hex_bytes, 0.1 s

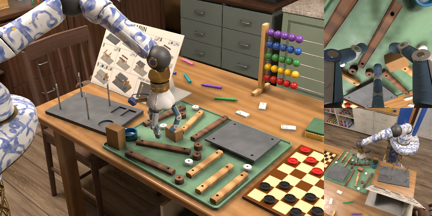R -32 761 1236, 0 100 1, 37 -1 93, 46, tips 0 -31 146, 27 16 147, -27 15 147. Base. Camera 840, -2 48 88, 100 4 0

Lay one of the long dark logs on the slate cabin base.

8077FB843800800800AD2800800800800800800800800800800800800
